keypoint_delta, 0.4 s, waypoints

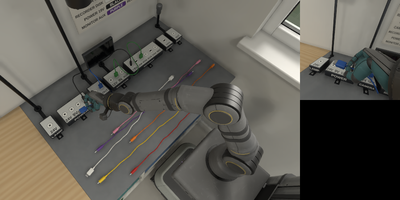R -222 717 317, -58 78 -21, -59 -22 78, 0, tips 15 30 91, 16 44 93, 6 38 53. Base. Camera 1655, 4 90 44, 100 -5 0

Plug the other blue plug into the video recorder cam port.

R532486523507515554498501551t502513493i503488491m500500500 B500500500
